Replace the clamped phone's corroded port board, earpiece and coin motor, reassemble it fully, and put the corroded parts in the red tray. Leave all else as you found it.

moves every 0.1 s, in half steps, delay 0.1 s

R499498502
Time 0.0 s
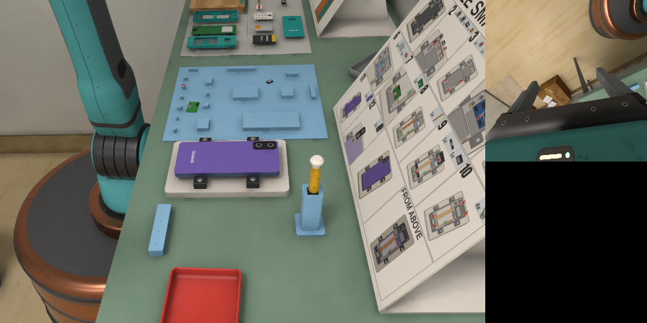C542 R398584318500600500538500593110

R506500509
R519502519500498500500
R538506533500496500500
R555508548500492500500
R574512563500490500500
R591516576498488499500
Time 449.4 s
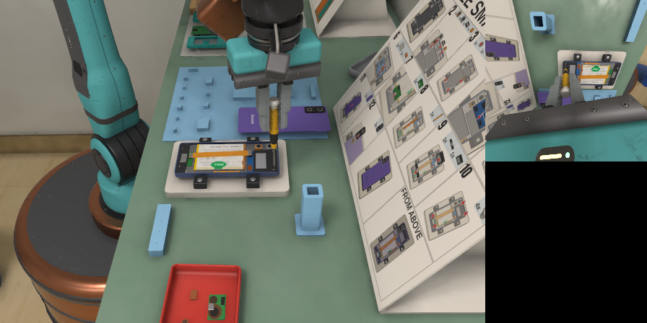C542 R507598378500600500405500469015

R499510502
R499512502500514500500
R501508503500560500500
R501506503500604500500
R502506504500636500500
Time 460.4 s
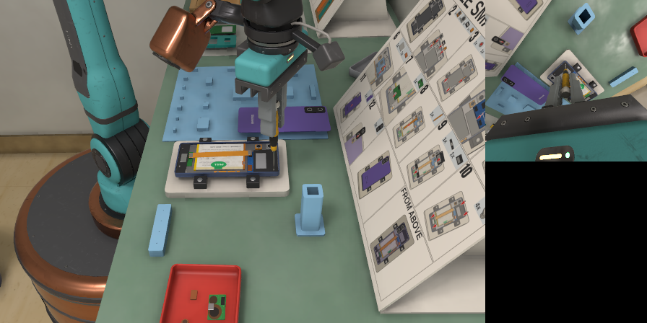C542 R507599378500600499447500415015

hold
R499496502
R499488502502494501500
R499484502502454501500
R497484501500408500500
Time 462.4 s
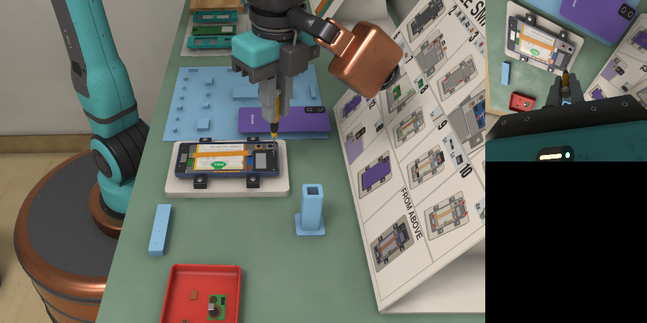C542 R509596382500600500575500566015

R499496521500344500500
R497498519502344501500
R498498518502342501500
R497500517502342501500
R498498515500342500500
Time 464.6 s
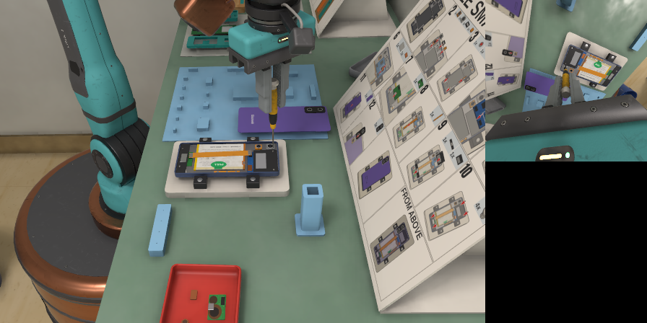C542 R508597389500600500416500445015

R497510501
R499510502
hold
hold
hold
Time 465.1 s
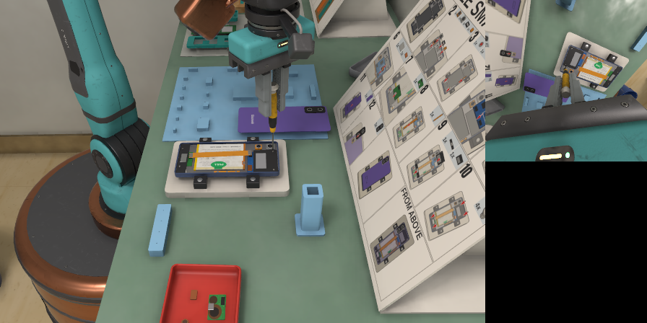C542 R508598389500600500416500445015

R499502502500544500500
R501502503500590500500
R501502503502630501500
R502502501503646499500
R502502501501650498500
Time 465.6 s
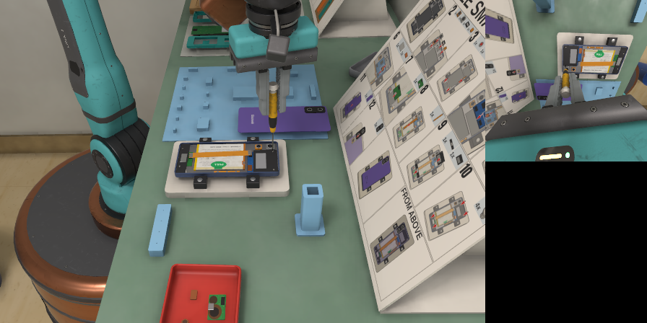C542 R508598389500600500401500486015

R502502501501652498500
R502502501500652500500
R502502501500652500500
R502502501500652500500
R501502498498654499500
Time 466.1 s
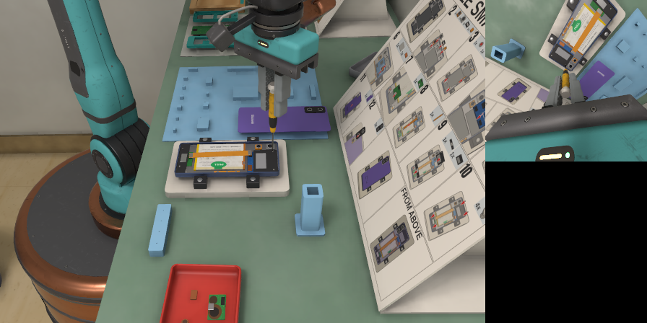C542 R508598389499600500435499576015

R501502498498654499500
R499502497498654499500
R499502497498652499500
R498502499498652499500
R498502499498652499500
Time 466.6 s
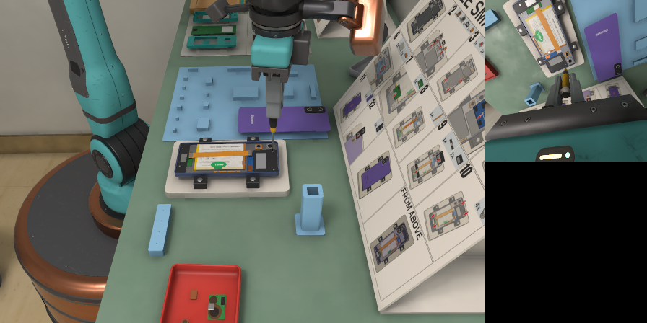C542 R509598388500600500530500595015

R498504499500654500500
R497504498500654500500
R497504498500654500500
R496502500500652500500
R496502500499652502500
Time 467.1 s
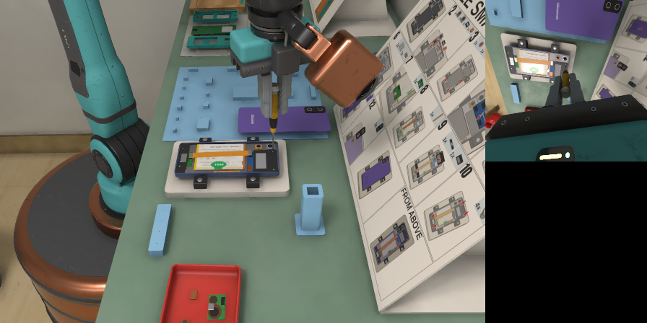C542 R508599388500600501597499524015

R496502502499652502500
R496502502499652502500
R496502502499654502500
R496502502500654500500
R496502502500654500500
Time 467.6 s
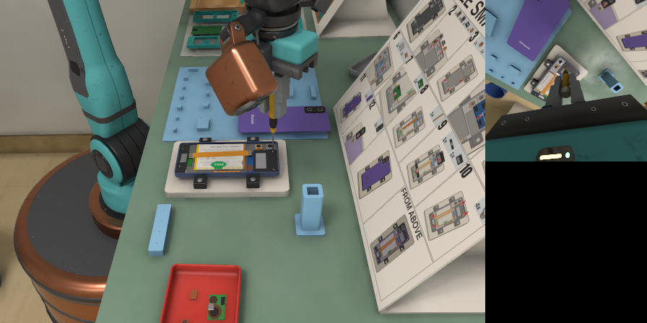C542 R508599388500600500572500431015

R496502502500652500500
R498502503502652501500
R498502503502652501500
R498502503502632501500
R498502503500590500500
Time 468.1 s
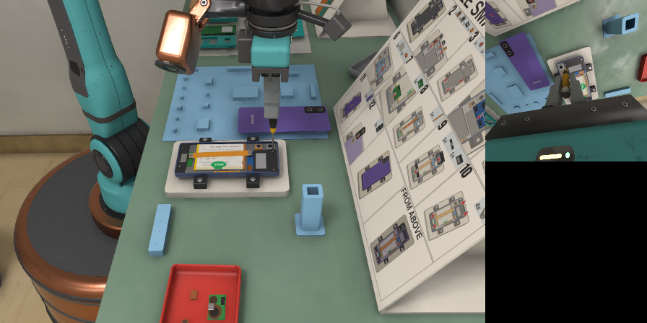C542 R507599388500600500480500402015

R499502502500548500500
hold
hold
hold
hold
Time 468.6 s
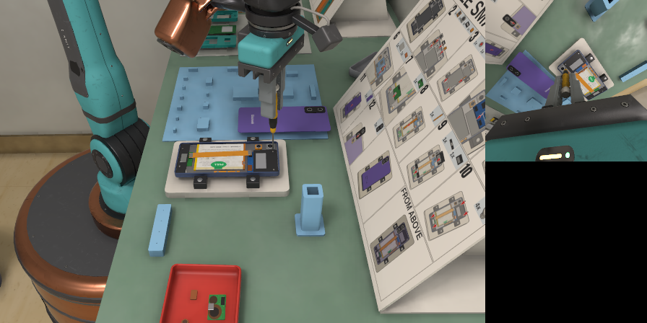C542 R508599388500600500452500412015

R497496501
R497490501500492500500
R497490501500454500500
R498490499500410500500
R498494499500374500500
R499496497498358499500
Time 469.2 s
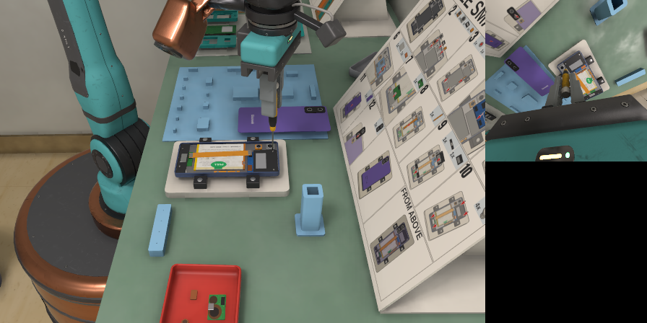C542 R507598388500600500468500405015

R501498498498352499500
R501498498498350499500
R500498500498348499500
R502498501498348499500
R502496501500348500500
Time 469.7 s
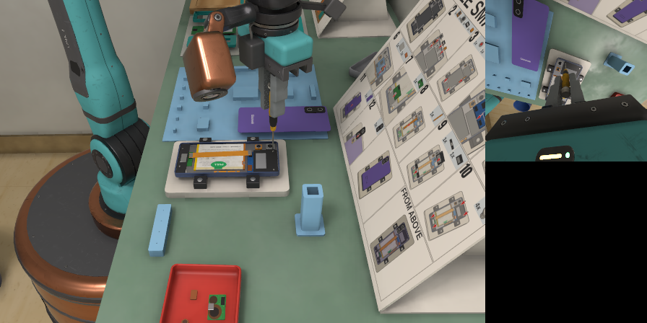C542 R508598388500600500560500420015

R502496501500350500500
R502498501500350500500
R501498503501348498500
R501498503501348498500
R501498503501348498500
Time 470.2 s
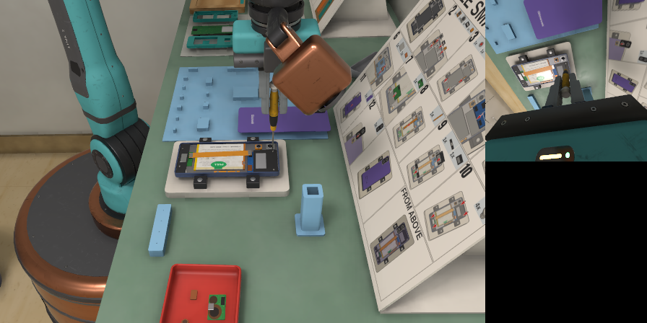C542 R508598388499600500600501508015

R501498503501348498500
R500498504501348498500
R499498506500348500500
R499498506500348500500
R499498506500348500500
